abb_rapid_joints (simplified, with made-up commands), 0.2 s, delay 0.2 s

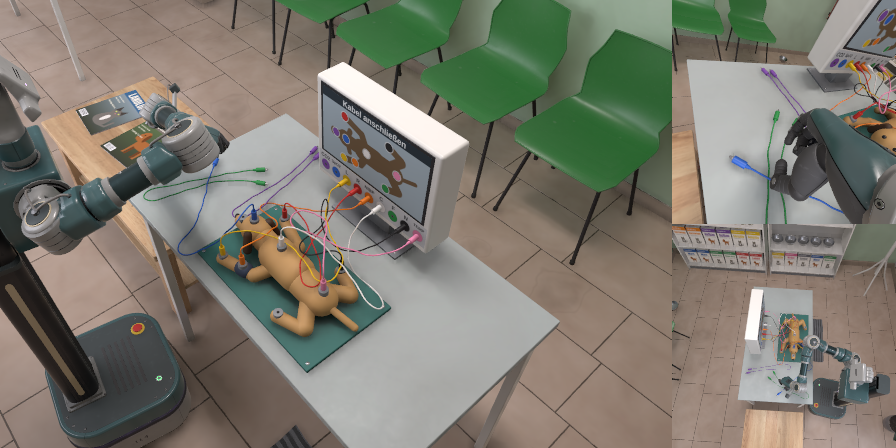R joints 110 7 -109 106 -111 87 -40, 510 102 94, 13 20 -97, 82 -58 0, 13, tips 17 27 106, 17 66 108, 6 44 74, -10 40 66, -22 39 59. Torso joints 576. Base. Camera 146 -1198 1209, 35 58 -74, 86 -51 0
MoveAbsJ [109.7,7.4,-108.6,105.9,-110.8,86.6,-40.0], v10, fine, tool0;
g_MoveTo 12.8;
Set_thumb [17.2,27.3,106.2];
Set_index [17.3,66.4,108.0];
Set_middle [6.3,43.6,74.3];
Set_ring [-9.8,40.4,66.1];
Set_little [-21.7,39.1,59.1];
Set_torso [576.5];
Set_base [0.0,0.0,0.0];

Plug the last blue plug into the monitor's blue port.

MoveAbsJ [103.0,4.5,-113.5,108.8,-125.8,85.3,-19.5], v150, fine, tool0;
g_MoveTo 13.0;
Set_thumb [17.6,27.4,106.0];
Set_index [17.2,66.2,108.0];
Set_middle [6.2,44.0,74.5];
Set_ring [-9.8,40.5,65.6];
Set_little [-21.5,39.1,59.2];
